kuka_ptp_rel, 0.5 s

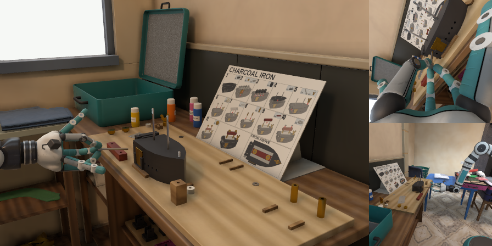R joints -12 71 98 -9 -72 -153, 749 188 97, 93 36 -12, -25 36 -90, 10, tips 0 -10 147, 113 -37 129, 8 12 145, -9 12 145, -113 -37 129. Torso joints 768. Base. Camera 898 -704 428, 10 95 -29, 99 -11 -1

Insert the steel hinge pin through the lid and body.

PTP_REL {A1 -2.34, A2 5.11, A3 -6.28, A4 -0.80, A5 -4.36, A6 1.07}
GRIP(0.0)
